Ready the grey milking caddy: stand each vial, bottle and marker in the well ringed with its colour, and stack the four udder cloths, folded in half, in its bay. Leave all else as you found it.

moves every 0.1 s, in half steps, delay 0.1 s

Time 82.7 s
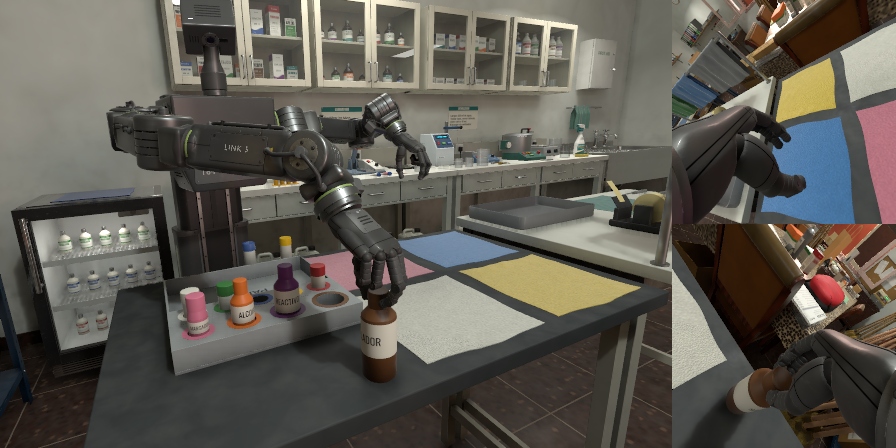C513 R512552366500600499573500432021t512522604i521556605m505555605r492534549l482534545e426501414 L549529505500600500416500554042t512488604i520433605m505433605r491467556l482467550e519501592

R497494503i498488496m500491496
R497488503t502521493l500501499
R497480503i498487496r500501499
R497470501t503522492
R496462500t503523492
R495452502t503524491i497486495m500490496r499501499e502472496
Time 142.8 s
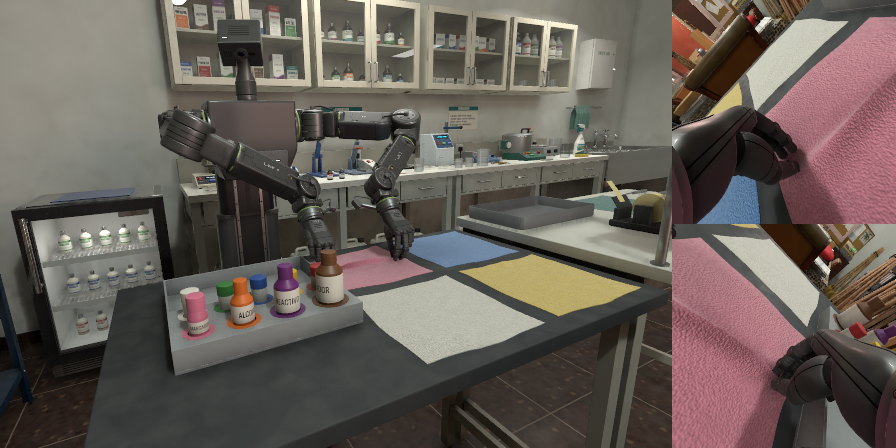C513 R491578465500600499543499410000t515536603i520547605m506547605r492536547l481535543e417498463 L535578484501600498458502591011t513473604i520449606m505448605r492466555l482467550e554497564

Lt499517500i500483499m500484500
Li500489500
Lt500507500
hold
hold
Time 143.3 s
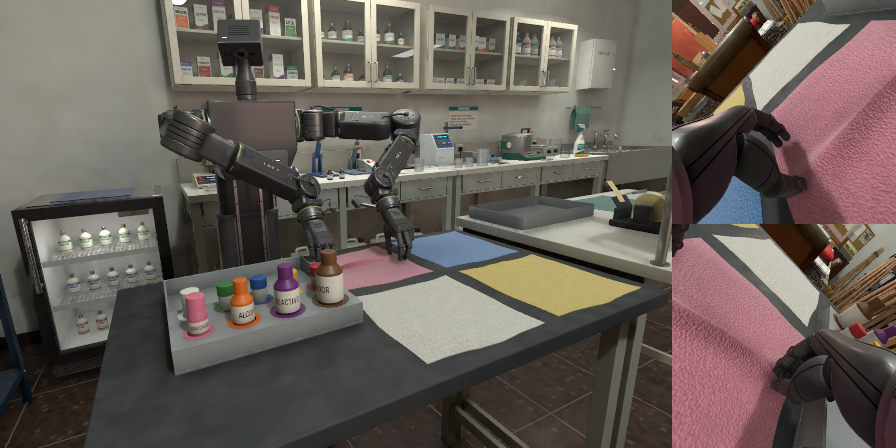C513 R490578465500600499543499410000t515536603i520547605m506547605r492536547l481535543e417498463 L535577484501600497458503591047t513491605i520431605m505431605r492466555l482467550e555497566

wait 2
L497500501
L497506501
L497512501
L498512499
L498510499
L498510499
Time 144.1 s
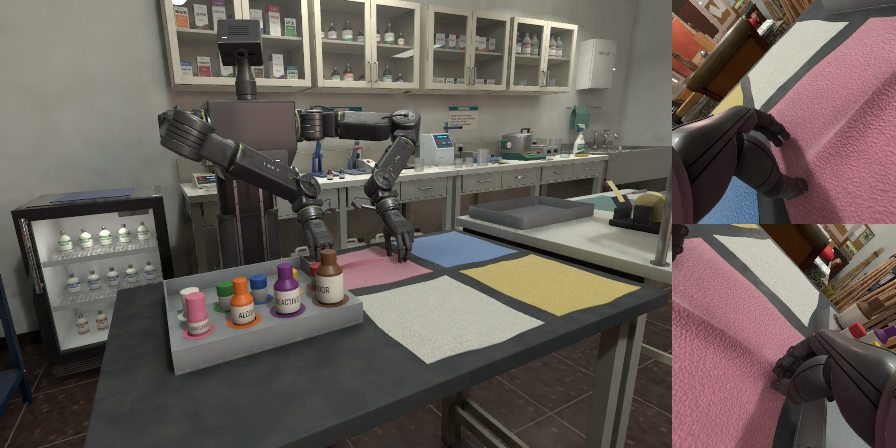C513 R490578465500600499543499410000t515536603i520547605m506547605r492536547l481535543e417498463 L535579484501600497458503591048t512492604i520431605m505431605r492466555l482467550e554498565

L499508502
L499506502t501499500
L499504502
Lt501499500
hold
Lt502498500
Lt502498501
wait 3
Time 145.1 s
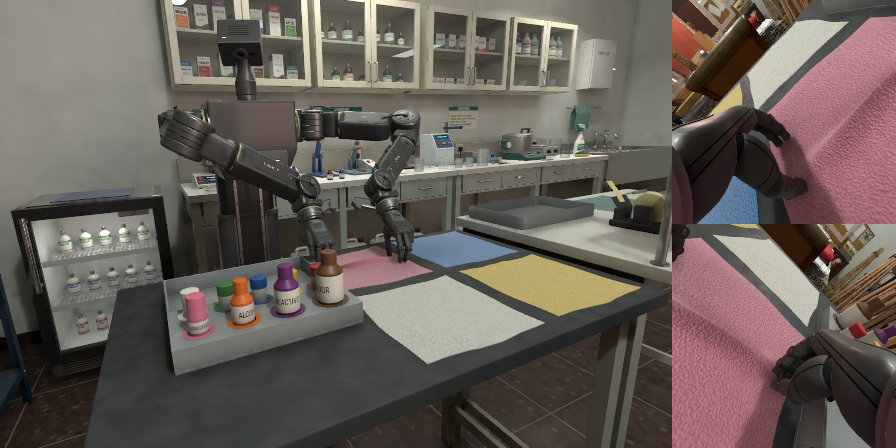C513 R490578465500600499543499410000t515536603i520547605m506547605r492536547l481535543e417498463 L535579484501600497458503591048t512491605i520431605m505431605r492466555l482467550e554498565

Lt501496500i500503500m500503500
Lt501491500i500509500m500509500
L499504502t501489500i500511500m500511500
Lt501489500i500505500m500505500
L500502500t501500500i500502500m500502500
Lt501489498i499504499m500504499r500500499l500500499
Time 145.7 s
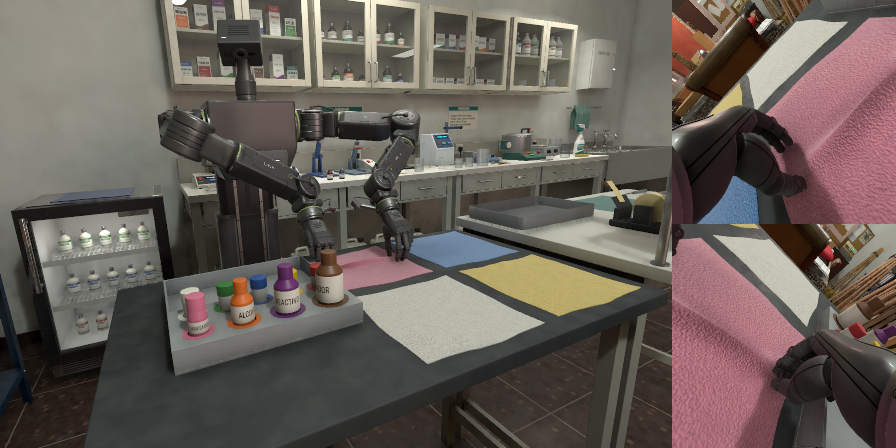C513 R490578465500600499543499410000t515536603i520547605m506547605r492536547l481535543e417498463 L535579484501600498458503591037t512489605i520440605m505440605r492466555l482467550e554498565

Lt501500499i500502500m500502500r499500500l500499500
Lt501485498i499506499m500505499r500500499l500500499
Lt503472493i499512497m500511496r500500498l500500498
Lt501495500i500499500m500501500r500500501l500500501
Lt501488498i500505499m500506499r500500499l501500500
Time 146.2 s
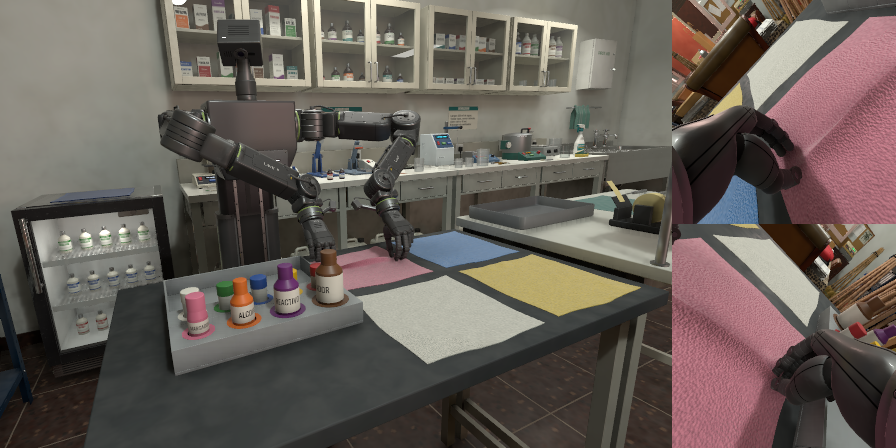C513 R490578465500600499543499410000t515536603i520547605m506547605r492536547l481535543e417498463 L535579484501600497458503591011t513473602i519450603m505449603r492466554l482467548e554498565

L497500501t499508503i501493502m500493503r500500502l500500501
L497502501r500500501
L499504502t499508502l500500501
L499506502t499509502
Lt499509502m500497500
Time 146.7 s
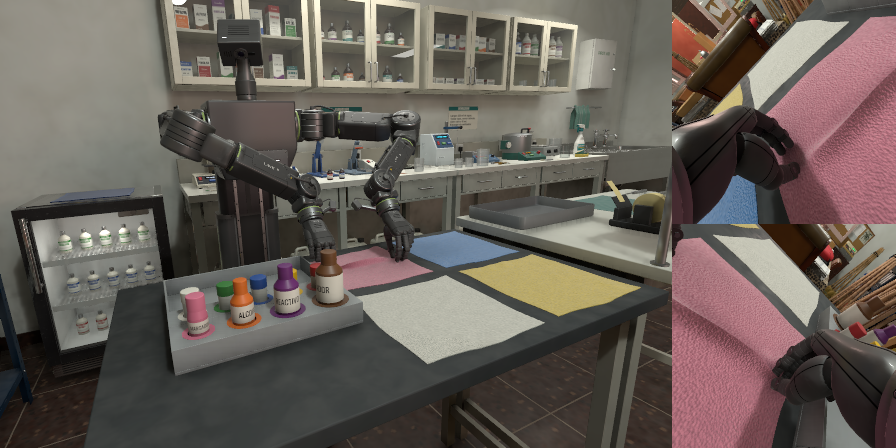C513 R490578465500600499543499410000t515536603i520547605m506547605r492536547l481535543e417498463 L535579483501600497458504591017t513474603i520443605m505444605r492466555l482467550e554498565

Lt499510502
Lt499511502
Lt498512502
Lt498513502m500501500
L499498502t498513502
L499496502t498514502
L498494504t498514501i500499500m500499500
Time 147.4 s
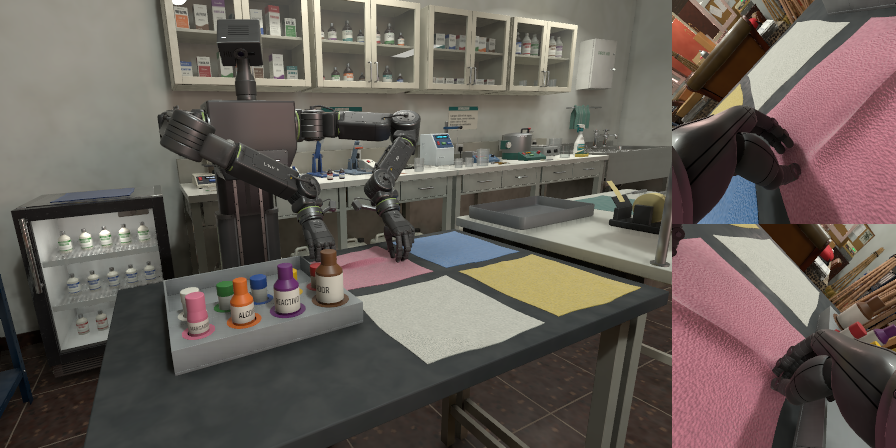C513 R490578465500600499543499410000t515536603i520547605m506547605r492536547l481535543e417498463 L535579483501600497458503591021t513476604i520443605m505442605r492466556l482467550e554498565

L496488505t499517500i500493500m500494500
L497480503502500501500t500519498i500488500m500488500
L496478505t501516498i500484500m500484500
L492484508t501506499i500486500m500486500
L491492511t501499500m500491500
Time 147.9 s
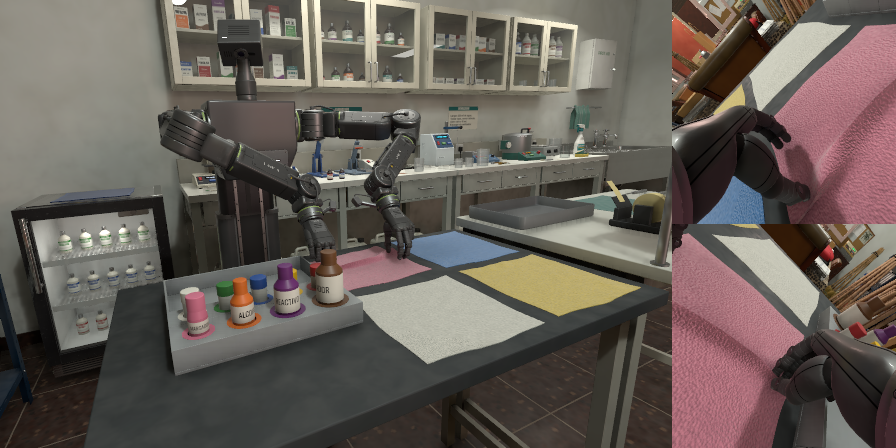C513 R490578465500600499543499410000t515536603i520547605m506547605r492536547l481535543e417498463 L535576484501600497458503591056t512500604i520431605m505431605r492466556l482467550e555497566

L488496512
L489498515
L486500516
L490500513
hold
